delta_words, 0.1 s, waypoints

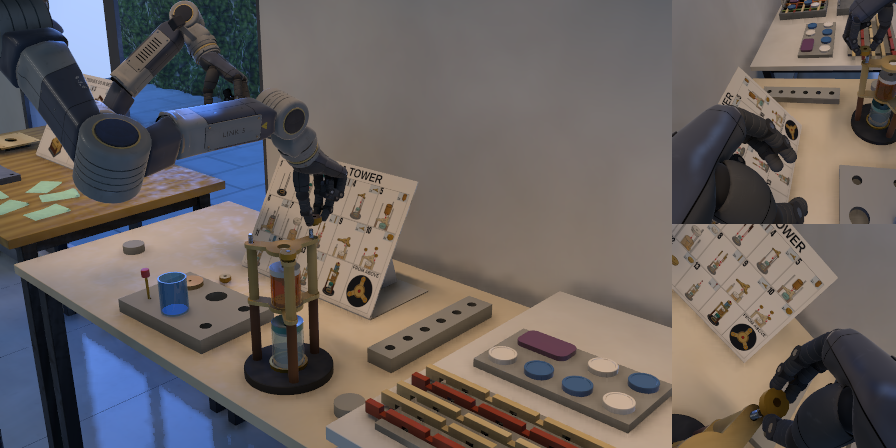R -46 485 1356, 0 100 0, 51 0 86, 18, tips 16 30 124, 24 65 125, 6 62 125, -10 43 56, -22 41 51. L -247 376 1696, -11 91 -41, -96 0 27, 32, tips 15 -24 124, 24 -70 125, 6 -70 125, -10 -40 66, -21 -39 60. Base. Camera 772, -1 35 94, 100 2 0

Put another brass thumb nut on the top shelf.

R left 4 near 3 tipaway 1 tipleft 1 close 15t500513496i499492498m500496499r500500500l500500500 L away 1 tipaway 0 open 1t500501500i500499500m500501500r500500499l500500500 B500500500
